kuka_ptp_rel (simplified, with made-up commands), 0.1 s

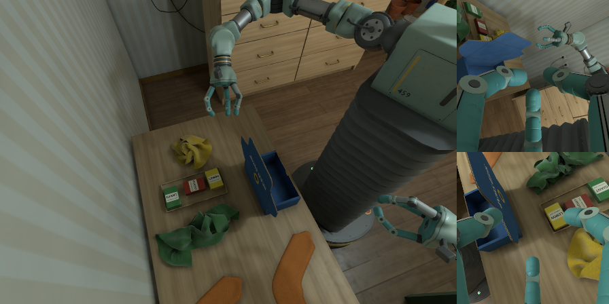R joints 33 89 -42 98 -64 57 -125, 467 -436 282, 49 58 -65, 30 -81 -51, 75, tips 0 -45 147, 39 23 146, -39 23 147. L joints 46 58 -47 121 -69 40 -59, 448 88 370, 21 -96 -16, 1 -16 99, 20, tips 0 21 145, 14 -8 144, -14 -8 144. Torso joints 440. Base. Camera 847 -9 935, -36 -39 -85, -72 69 -1

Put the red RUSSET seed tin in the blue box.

R: PTP_REL {A1 -1.16, A2 -1.61, A3 -0.12, A4 -1.91, A5 3.78, A6 -1.73, A7 -1.40}
R: GRIP(75.3)
L: PTP_REL {A1 -1.59, A2 -0.34, A3 0.72, A4 -0.21, A5 2.01, A6 -1.30, A7 1.55}
L: GRIP(30.8)
